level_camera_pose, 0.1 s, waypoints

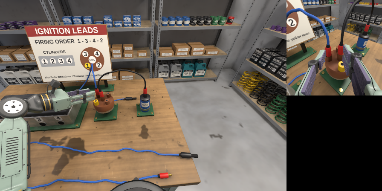R -260 374 435, 65 32 69, 73 0 -69, 40. Base. Head -6 42. Camera 540, 0 66 75, 100 0 0
R435593359565532569573500431040 B500500500 E500500

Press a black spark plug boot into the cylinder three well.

R437592359566537566571500429040
